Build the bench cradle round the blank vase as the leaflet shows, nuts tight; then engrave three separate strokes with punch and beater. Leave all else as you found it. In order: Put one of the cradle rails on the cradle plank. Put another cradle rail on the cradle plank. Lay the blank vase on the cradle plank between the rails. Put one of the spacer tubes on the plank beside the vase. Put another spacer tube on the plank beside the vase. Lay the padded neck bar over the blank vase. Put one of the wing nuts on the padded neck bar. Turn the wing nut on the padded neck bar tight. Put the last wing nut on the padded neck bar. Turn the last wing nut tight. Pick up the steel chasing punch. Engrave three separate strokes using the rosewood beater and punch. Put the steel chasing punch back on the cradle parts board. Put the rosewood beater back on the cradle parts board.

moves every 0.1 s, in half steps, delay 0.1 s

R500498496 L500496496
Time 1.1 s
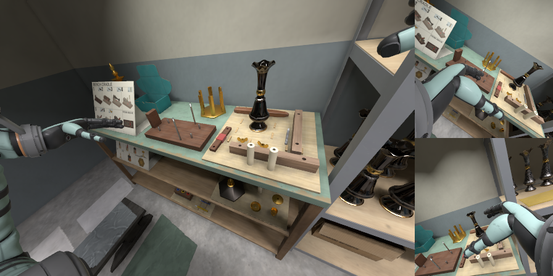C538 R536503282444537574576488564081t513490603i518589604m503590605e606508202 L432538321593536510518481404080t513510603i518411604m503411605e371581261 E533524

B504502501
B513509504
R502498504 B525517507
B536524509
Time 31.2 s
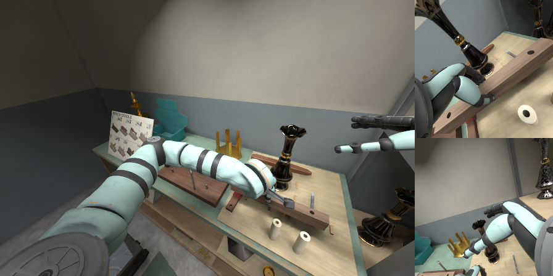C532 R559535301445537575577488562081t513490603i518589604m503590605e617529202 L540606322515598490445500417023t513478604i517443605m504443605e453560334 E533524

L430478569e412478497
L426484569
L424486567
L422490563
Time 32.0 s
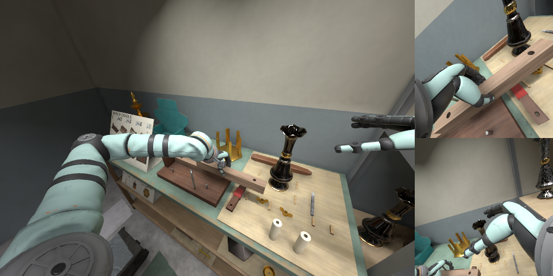C532 R559535301445537575577488562081t513490603i518589604m503590605e618529202 L506601351515598490445500417023t513478604i517443605m504443605e415549326 E533524

L412498545
L410500543
L409508539t502473489m500511496
L409518533
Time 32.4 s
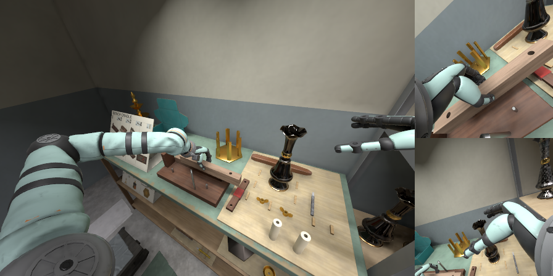C532 R560535301445537575577488562081t513490603i518589604m503590605e618529202 L486602361515598490445500417023t513478604i517443605m504443605e401542317 E533524

L411526523500498500500
L410534511
L430528505
L468510499500500502500
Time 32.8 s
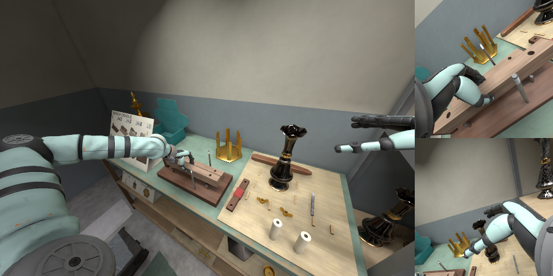C532 R560535301445537575577488562081t513490603i518589604m503590605e618529202 L466610365515598491445500416023t512478604i517443605m504443605e394537309 E533524

L494498498
hold
hold
hold
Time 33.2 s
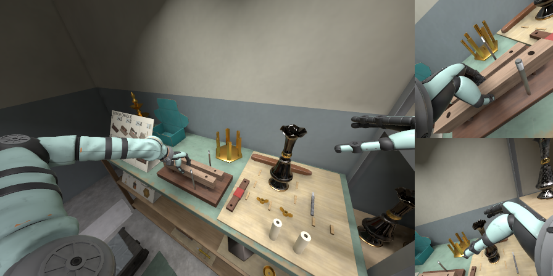C532 R560535301445537575577488562081t513490603i518589604m503590605e618529202 L464611366514599490445500416023t512478604i517443605m504443605e393536308 E533524

L500494496
L502494494
hold
L502494496
hold
